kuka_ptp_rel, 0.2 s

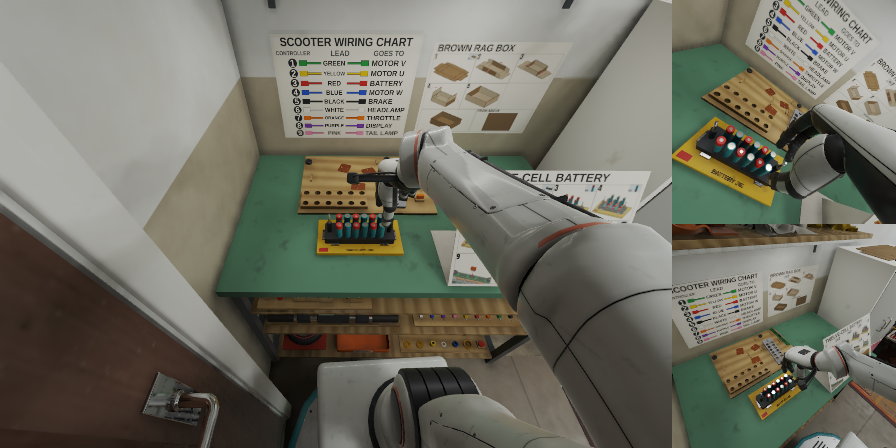R joints 1 -24 133 -16 38 -2, 494 -1 144, 2 -1 -100, 100 -10 2, 39, tips 21 33 179, 33 104 181, 8 83 171, -14 57 94, -31 55 85. Torso joints 371. Base. Camera 19 152 635, 66 -3 -75, -5 -100 0

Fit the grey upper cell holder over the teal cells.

GRIP(86.6)
SET_thumb({thumb_x 0.7, thumb_y -27.1, thumb_z -2.4})
SET_index({index_x -6.7, index_y 28.0, index_z -4.4})
SET_middle({middle_x 0.8, middle_y -11.5, middle_z -43.4})
